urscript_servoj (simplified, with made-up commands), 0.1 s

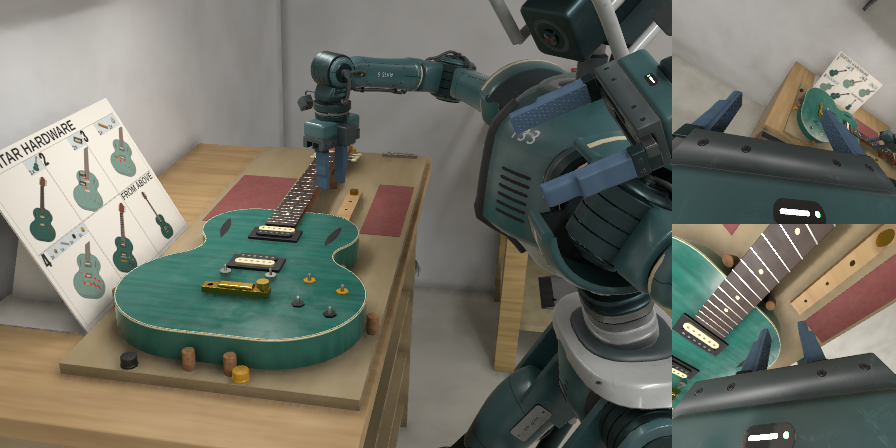R joints 81 78 -71 117 -87 99 78, 375 -354 132, 0 1 -100, -62 -78 0, 38. L joints 116 117 -25 138 128 -95 -133, 180 348 411, 89 -7 -46, 4 -97 24, 110. Torso joints 381. Base. Camera 357 994 616, 1 -92 -39, -100 -1 1
right: servoj([1.4073, 1.3567, -1.2397, 2.0469, -1.5193, 1.7346, 1.3599])
right: rq_move(166)
left: servoj([2.0165, 2.0492, -0.4345, 2.4115, 2.2296, -1.6560, -2.3285])
left: rq_move(0)
set_torso([0.381])
set_base([0.000, 0.000, 0.0000])

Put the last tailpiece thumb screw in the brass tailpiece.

right: servoj([1.3650, 1.4906, -1.2352, 2.0064, -1.5259, 1.6932, 1.0473])
